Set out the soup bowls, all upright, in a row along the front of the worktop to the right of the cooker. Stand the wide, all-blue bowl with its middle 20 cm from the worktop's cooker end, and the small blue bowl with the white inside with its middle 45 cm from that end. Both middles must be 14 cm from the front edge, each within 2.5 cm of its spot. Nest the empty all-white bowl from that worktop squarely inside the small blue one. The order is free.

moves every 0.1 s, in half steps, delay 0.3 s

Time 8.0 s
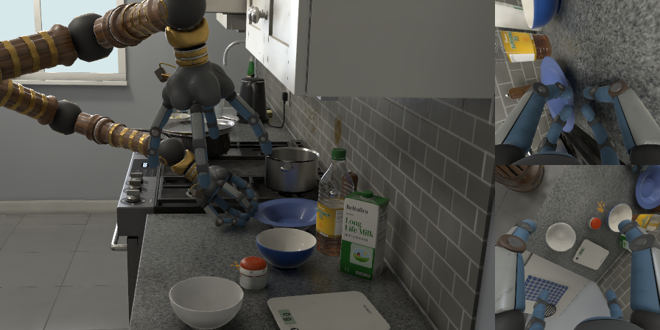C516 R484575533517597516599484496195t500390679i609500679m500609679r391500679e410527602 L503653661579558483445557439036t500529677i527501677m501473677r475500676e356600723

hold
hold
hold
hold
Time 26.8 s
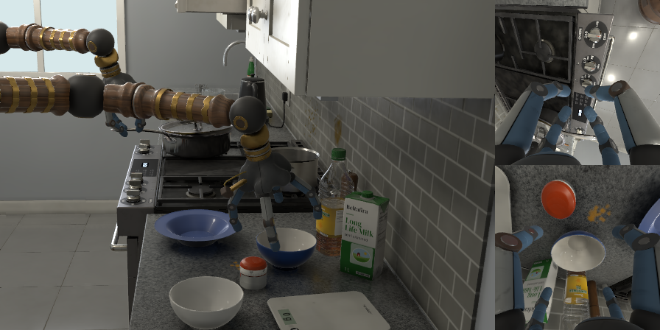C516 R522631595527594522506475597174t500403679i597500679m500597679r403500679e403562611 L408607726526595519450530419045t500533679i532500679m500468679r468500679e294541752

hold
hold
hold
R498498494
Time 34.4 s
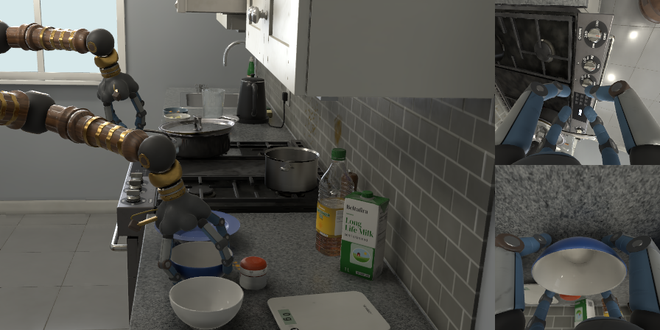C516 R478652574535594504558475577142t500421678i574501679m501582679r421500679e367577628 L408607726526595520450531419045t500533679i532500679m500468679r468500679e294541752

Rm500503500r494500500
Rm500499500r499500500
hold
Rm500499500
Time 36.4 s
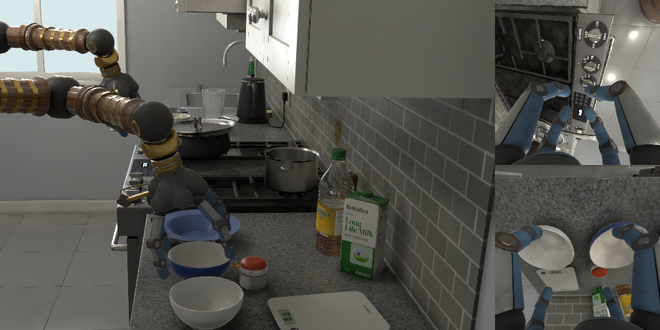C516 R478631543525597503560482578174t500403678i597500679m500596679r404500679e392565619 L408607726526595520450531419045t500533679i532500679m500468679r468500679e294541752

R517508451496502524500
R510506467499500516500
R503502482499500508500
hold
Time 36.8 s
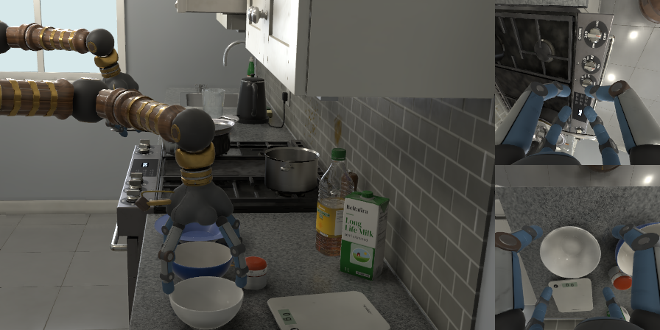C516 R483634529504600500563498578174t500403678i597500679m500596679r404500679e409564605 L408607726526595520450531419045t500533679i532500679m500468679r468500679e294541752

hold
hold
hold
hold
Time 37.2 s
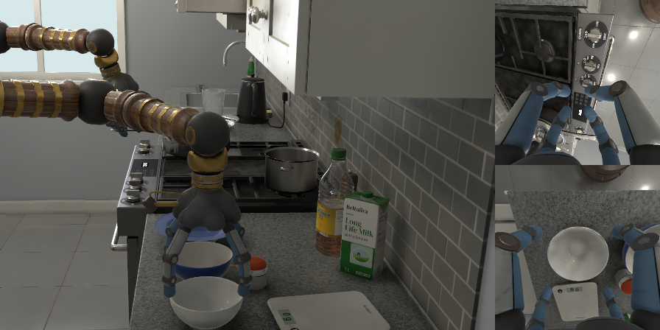C516 R484634527500600500563500578174t500403678i597500679m500596679r404500679e412564602 L408607726526595520450531419045t500533679i532500679m500468679r468500679e294541752

R500502498
hold
hold
hold
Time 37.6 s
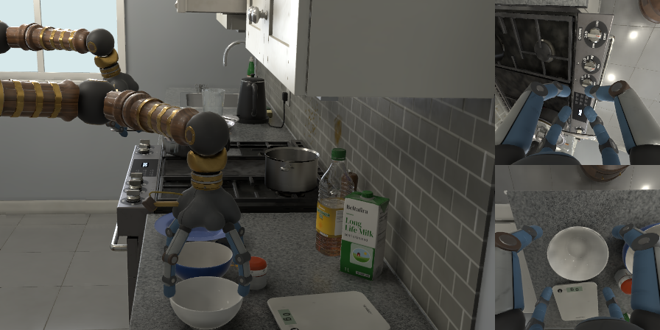C516 R484634527500600500563500578174t500403678i597500679m500596679r404500679e412564602 L408607726526595520450531419045t500533679i532500679m500468679r468500679e294541752

R498510498
R498522498e500520496
R500530496
R500534496t500504501i497500500m500498500r502500500
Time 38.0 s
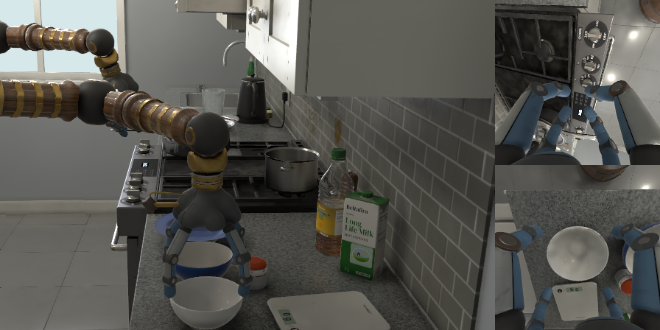C516 R484635528500600500563500578174t500403678i597500679m500596679r404500679e412564602 L408607726526595520450531419045t500533679i532500679m500468679r468500679e294541752

R498532496t500506501i495500500m500495500r504500500
R496528496t500505500
R496524496i496500500m500496500r504500500
R498520496t500498500r501500500
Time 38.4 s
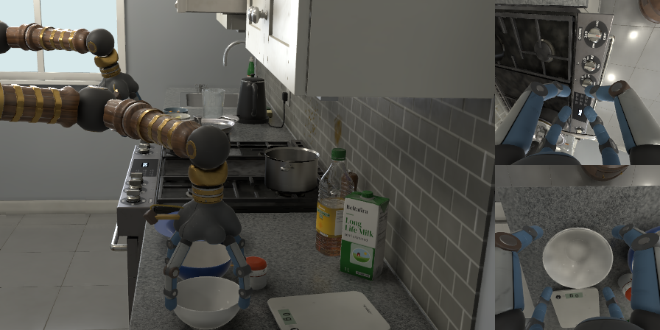C516 R484643527500600500563500578169t500406679i595500679m500595679r406500679e411569602 L408607726526595520450531419045t500533679i532500679m500468679r468500679e294541752

R500510496t500502501i491500501m500492501r508500501
Rt500499500i499500500m500499500r500500499
R498500498t500505501i493500501m500492501r508500501
Rt500501499i499500499m500499499r500500499
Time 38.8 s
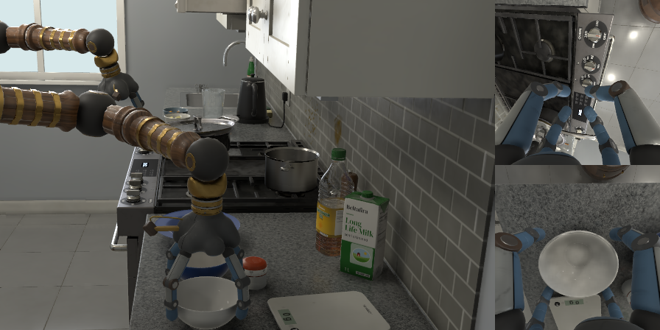C516 R484647527500600500563500578162t500408679i590500679m500590679r409500679e411571601 L408607726526595520450531419045t500533679i532500679m500468679r468500679e294541752

Rt500504500i496500500m500497500r504500500
Rt500503499i497500499m500497499r503500499
Rt500505500i495500500m500496500r504500500
Rt500504500i495500500m500495500r505500500
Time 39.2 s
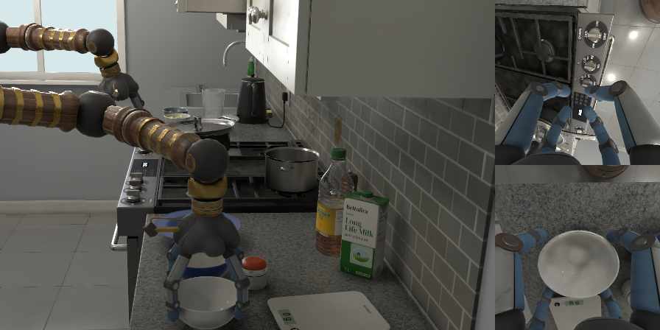C516 R484647527500600500563500578154t500411679i585500679m500585679r414500679e411571601 L408607726526595520450531419045t500533679i532500679m500468679r468500679e294541752

Rt500504500i495500500m500495500r505500500
Rt500503500i495500500m500499500r505500500
Rt500503500i500501500m500501500r505500500
Rt500504500i501501500r501500500
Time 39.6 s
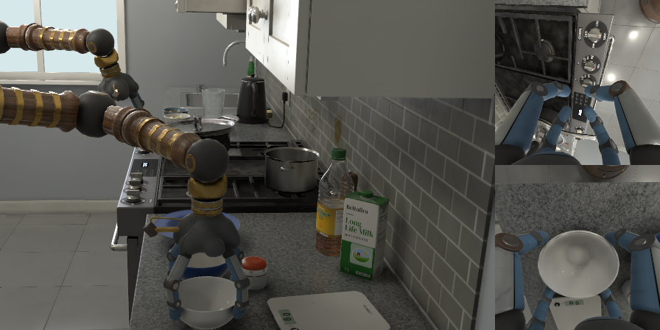C516 R484647527500600500563500578145t500417679i581500679m500582679r419500679e411571601 L408607726526595520450531419045t500533679i532500679m500468679r468500679e294541752

Rt500504500
Rt500504500
Rt500501500i495500500m500495500r505500500
Rt500506500i487500500m500488500r513500500
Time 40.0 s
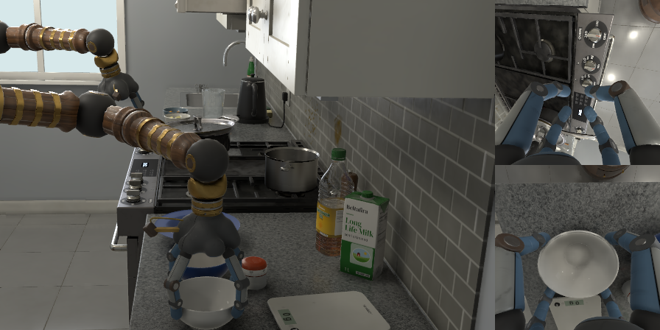C516 R484647527500600500563500578143t500420679i581500679m500582679r421500679e411571601 L408607726526595520450531419045t500533679i532500679m500468679r468500679e294541752

Rt500511500i480500500m500480500r520500499
R498494498t500512499i480500499m500480499r521500498
R498484498i480500499
R498470498r520500499
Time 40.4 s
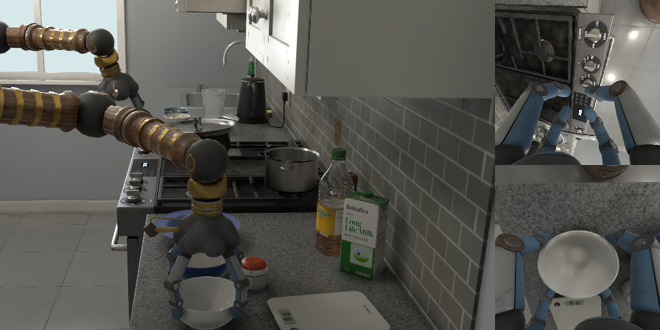C516 R484647527500600500563500578139t500422679i579500679m500581679r422500679e411571601 L408607726526595520450531419045t500533679i532500679m500468679r468500679e294541752

R498460498t500511500
R498458498
R498464498
R500476498
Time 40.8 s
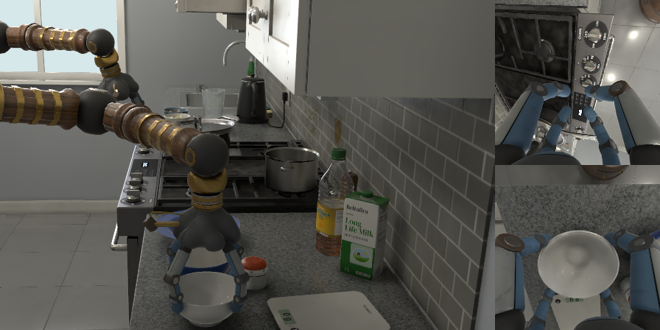C516 R484642527500600500563500578138t500422679i579500679m500580679r423500679e411568602 L408607726526595520450531419045t500533679i532500679m500468679r468500679e294541752

R500488496
hold
hold
hold
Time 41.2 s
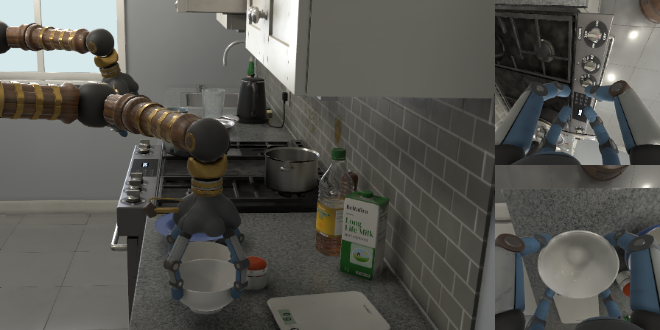C516 R484637527500600500563500578138t500422679i579500679m500580679r423500679e412565602 L408607726526595520450531419045t500533679i532500679m500468679r468500679e294541752

hold
hold
R496496498
hold
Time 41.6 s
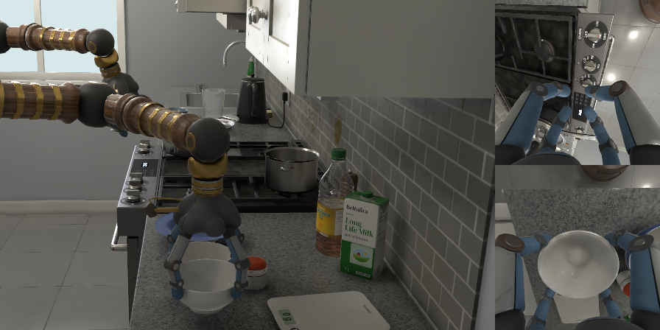C516 R484637527500600500563500578138t500422679i579500679m500580679r423500679e412565602 L408607726526595520450531419045t500533679i532500679m500468679r468500679e294541752

hold
hold
R497486508i480499499e496502504
R494474522
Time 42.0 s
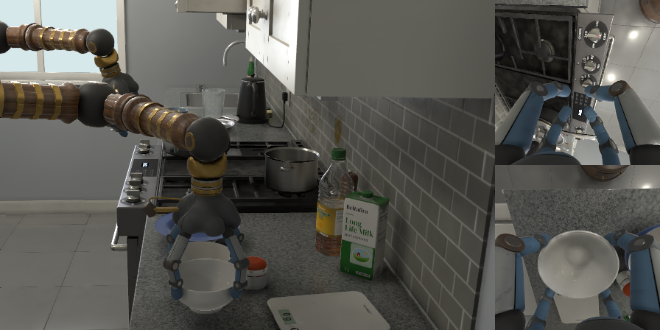C516 R484637527500600500563500578138t500422679i579500679m500580679r423500679e412565602 L408607726526595520450531419045t500533679i532500679m500468679r468500679e294541752

R491460541
R488450559
R487452577
R486464591
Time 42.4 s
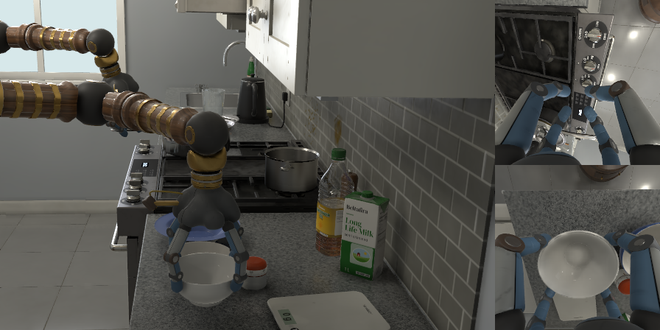C516 R483632532500600500563500578138t500422679i579500679m500580679r423500679e409563606 L408607726526595520450531419045t500533679i532500679m500468679r468500679e294541752

R485480601e443498544
R483494601e443504540
R483510599
R484524591
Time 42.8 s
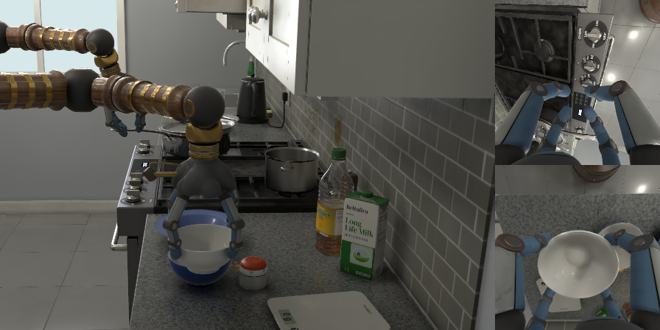C516 R480624553500600499563500577138t500422679i579500679m500580679r423500679e397559616 L408607726526595520450531419045t500533679i532500679m500468679r468500679e294541752

R488542561
R494554532
R497548510
R500532500
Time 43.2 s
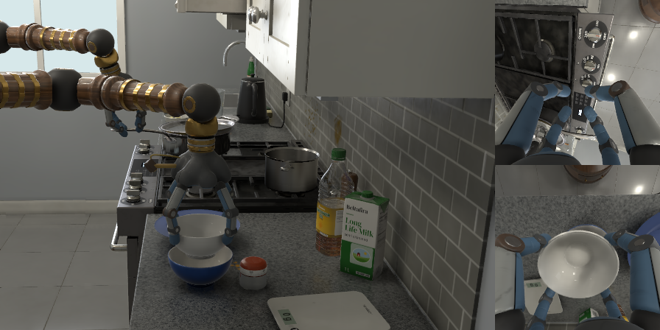C516 R477630572500600499563501577138t500422679i579500679m500580679r423500679e386562623 L408607726526595520450531419045t500533679i532500679m500468679r468500679e294541752

R498522496
R496520496t500509500i485499500m499486500r515500500
Rt500503500i495500500m500495500r505500500
R498500498t500499500i501500500m500501500r499500500
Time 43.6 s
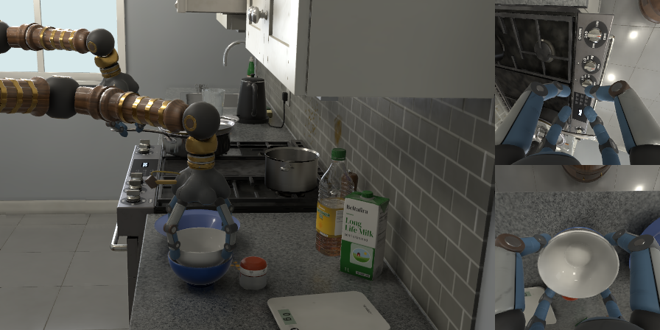C516 R477639574500600500563500578138t500422679i579500679m500580679r423500679e385566623 L408607726526595520450531419045t500533679i532500679m500468679r468500679e294541752

Rt500499500i501500500m500501500r499500500
Rt500498500i502500500m500502500r498500500
Rt500498500i502500500m500502500r498500500
Rt500494500i505500500m500505500r493500500
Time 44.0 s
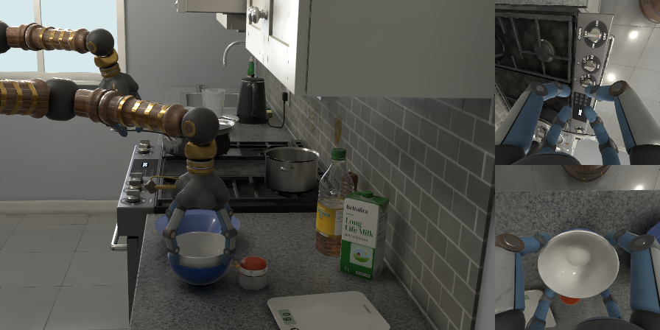C516 R477641574500600500563500578141t500420679i581500679m500582679r421500679e384567622 L408607726526595520450531419045t500533679i532500679m500468679r468500679e294541752

Rt500489500i511500500m500510500r488500500
Rt500489500i511500500m500510500r488500500
Ri507500500
hold
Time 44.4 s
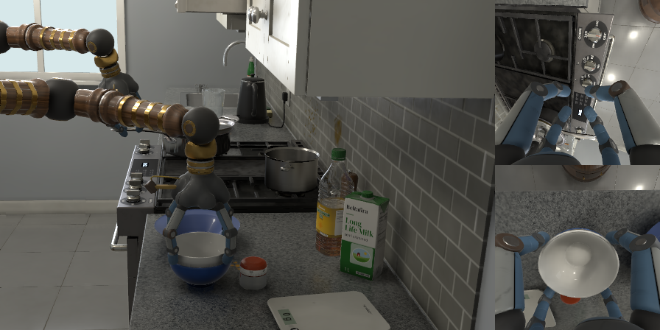C516 R477641574500600500563500578153t500414679i586500679m500587679r415500679e385567622 L408607726526595520450531419045t500533679i532500679m500468679r468500679e294541752

hold
hold
hold
hold
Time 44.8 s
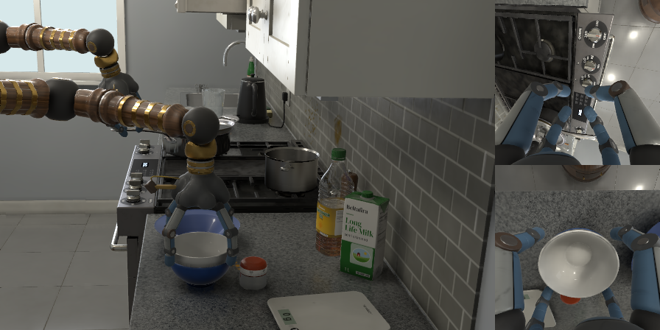C516 R477641574500600500563500578166t500407679i593500679m500593679r407500679e385567622 L408607726526595520450531419045t500533679i532500679m500468679r468500679e294541752

hold
R498488498t500501500i499500500m500499500r501500500 Lt500506500i506500500m500493500r494500500
R498474498 Lt500511500i512500500m500488500r488500500
R498454498e502484502 Lt500516500i517500500m500483500r484500500
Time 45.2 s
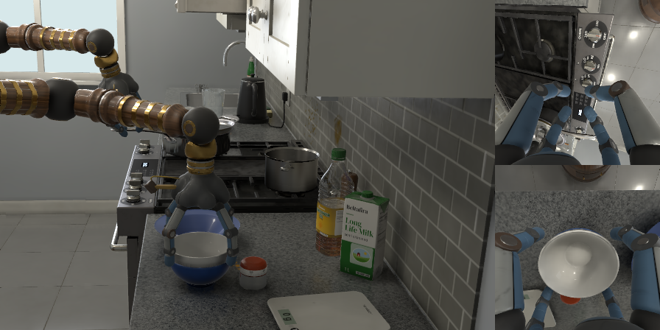C516 R477641574500600500563500578166t500407679i593500679m500593679r407500679e385567622 L408607726526595520450531419045t500533679i532500679m500468679r468500679e294541752

R494438496502500496500e496478506 Lt500517500i518500500m500482500r482500500
R484430495505500486500
R474430494508498478500
R468436494510498475500
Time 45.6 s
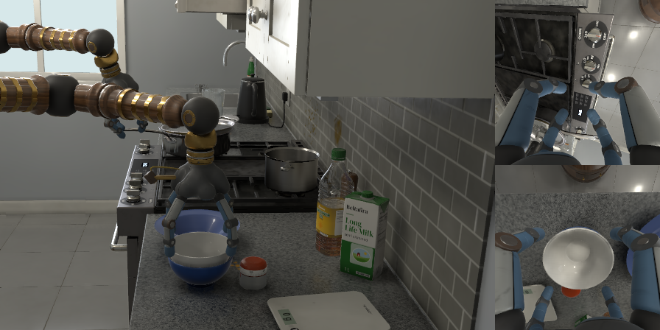C516 R476632574501600500563499578165t500408679i592500679m500592679r408500679e384563623 L408607726526595520450531419077t500549679i548500679m500452679r453500679e294541752

R467442492510500473500
R462448493510502475500
R462456493508500478500e453492517
R470466494505500486500e463498513
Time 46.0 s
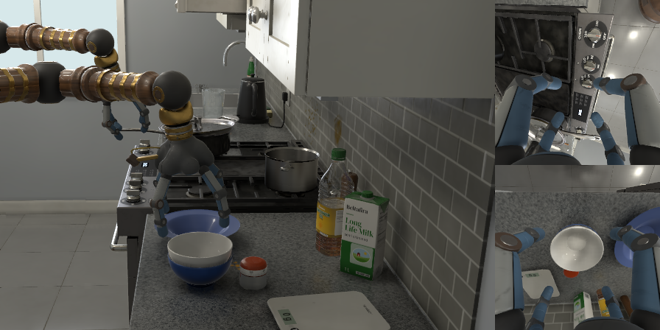C516 R472619573518598507561484578165t500408679i592500679m500592679r408500679e376557628 L408607726526595520450531419090t500555679i554500679m500445679r445500679e294541752

R478478494502500494500
R490488495500500498500
hold
hold
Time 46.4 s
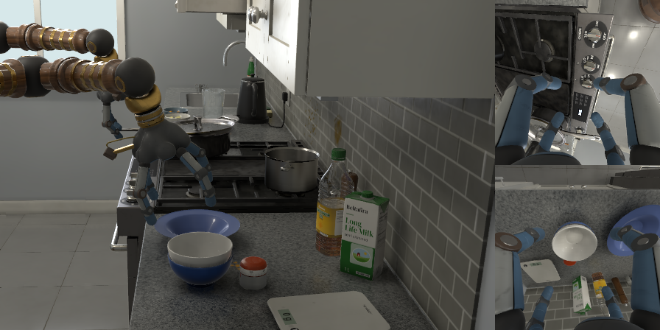C516 R465610573532594512558471576165t500408679i592500679m500592679r408500679e366555632 L408607726526595520450531419090t500555679i555500679m500445679r445500679e294541752

hold
hold
hold
hold
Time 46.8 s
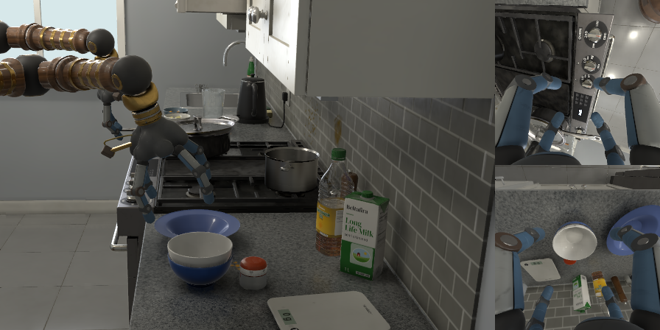C516 R465609572532594511558471576165t500408679i592500679m500592679r408500679e364554632 L408607726526595520450531419090t500555679i555500679m500445679r445500679e294541752

hold
hold
hold
hold
